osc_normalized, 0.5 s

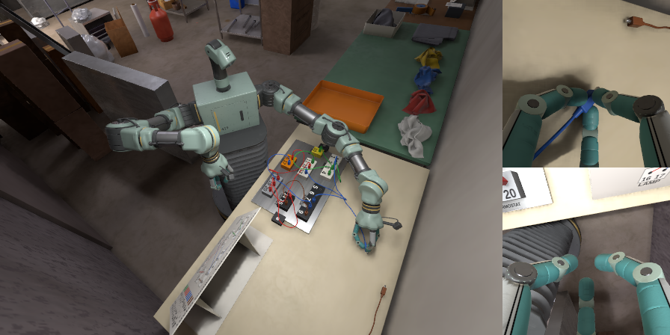R 437 -120 228, 0 0 -100, 0 -100 0, 23, tips 0 -19 146, 17 9 147, -17 10 147. L 781 352 21, 60 -23 -77, 72 -27 64, 10, tips 0 16 146, 11 -1 143, -11 -1 143. Base. Camera 944 -64 947, -59 8 -80, 27 96 -10

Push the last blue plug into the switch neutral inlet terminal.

[0.000, 0.000, 0.000, 0.000, 0.000, 0.000, 0.68, 0.000, 0.000, 0.000, 0.000, 0.000, 0.000, 0.000, 0.000, 0.000, -0.328, -0.112, 0.433, 0.208, 0.424, -0.225, 1.00, 0.000, 0.000, 0.000, 0.000, 0.000, 0.000, 0.000, 0.000, 0.000, 0.000, 0.000, 0.000]
